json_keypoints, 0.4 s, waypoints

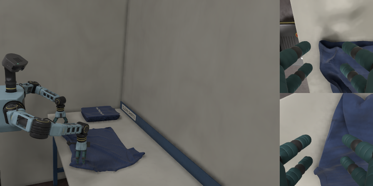R 448 -317 875, 0 0 -100, 31 95 0, 42, tips 18 -28 131, 19 29 131, -19 29 131, -19 -29 131. L 387 271 861, 0 0 -100, 100 -3 0, 42, tips 19 29 131, 19 -29 131, -19 -29 131, -19 29 131. Base. Camera 164 -1727 1750, 41 87 -27, 91 -40 9
{"right": {"points": [448.4, -316.1, 994.9, 438.8, -345.9, 875.0, 457.8, -287.2, 874.8], "thumb": [18.5, -28.4, 130.8], "index": [18.6, 29.5, 131.0], "middle": [-18.6, 29.3, 130.9], "ring": [-18.6, -29.3, 131.1]}, "left": {"points": [387.0, 270.9, 981.2, 418.2, 269.9, 861.2, 355.9, 271.9, 861.2], "thumb": [18.6, 29.1, 130.9], "index": [18.6, -29.5, 131.1], "middle": [-18.6, -29.2, 130.9], "ring": [-18.6, 29.4, 131.0]}, "base": [0.0, 0.0, 0.000]}

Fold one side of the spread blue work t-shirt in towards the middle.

{"right": {"points": [462.1, -319.2, 968.9, 452.6, -343.7, 848.8, 472.0, -293.9, 849.0], "thumb": [18.5, -24.0, 130.8], "index": [18.6, 24.2, 130.5], "middle": [-18.6, 23.7, 130.4], "ring": [-18.6, -24.0, 130.6]}, "left": {"points": [380.8, 248.8, 965.4, 407.6, 247.9, 845.4, 353.8, 249.6, 845.4], "thumb": [18.6, 24.9, 130.5], "index": [18.6, -24.2, 130.6], "middle": [-18.6, -24.1, 130.3], "ring": [-18.6, 24.1, 130.5]}, "base": [0.0, 0.2, 0.000]}
